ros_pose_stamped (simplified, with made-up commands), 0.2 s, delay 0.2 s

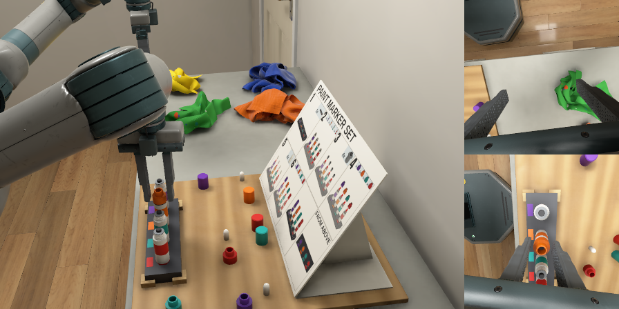R 461 -40 117, 0 0 -100, 98 -19 0, 39. L 456 396 244, 0 0 -100, 0 100 0, 128. Camera 496 -974 746, 12 86 -50, 99 -16 -4
right_pose: {position: {x: 0.4606, y: -0.0402, z: 0.1173}, orientation: {x: 0.770, y: 0.638, z: 0.001, w: 0.001}}
right_gripper: {position: 0.0390}
left_pose: {position: {x: 0.4561, y: 0.3963, z: 0.2436}, orientation: {x: 0.000, y: -1.000, z: 0.000, w: 0.001}}
left_gripper: {position: 0.1280}

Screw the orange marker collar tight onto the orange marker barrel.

right_pose: {position: {x: 0.4604, y: -0.0406, z: 0.1166}, orientation: {x: 0.360, y: 0.933, z: 0.000, w: 0.002}}
left_pose: {position: {x: 0.4562, y: 0.3962, z: 0.2434}, orientation: {x: 0.000, y: -1.000, z: -0.001, w: 0.001}}
